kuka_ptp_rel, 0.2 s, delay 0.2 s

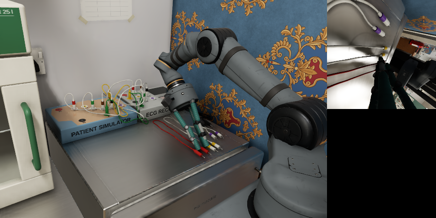R joints 58 -57 59 65 -44 125 -14, 410 -141 21, -70 0 -71, -36 -86 35, 20. Torso joints 688. Camera -55 392 451, 72 -56 -41, -60 -80 5

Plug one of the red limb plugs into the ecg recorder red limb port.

PTP_REL {A1 0.16, A2 -0.11, A3 -0.07, A4 0.10, A5 0.06, A6 -0.10, A7 0.07}
GRIP(9.6)
